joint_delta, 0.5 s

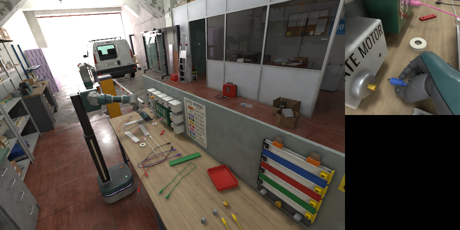R joints 78 13 -123 85 -136 90 14, 584 -81 875, 59 2 -81, -1 -100 -3, 4, tips 15 35 125, 16 63 126, 6 43 75, -10 40 66, -22 39 59. Torso joints 798. Base. Camera -1 -1808 1763, 41 80 -44, 86 -50 -11

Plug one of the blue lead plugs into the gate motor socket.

R499500500499500497500496t501512497i502488497m500500497r500500497l500500497 B500500500
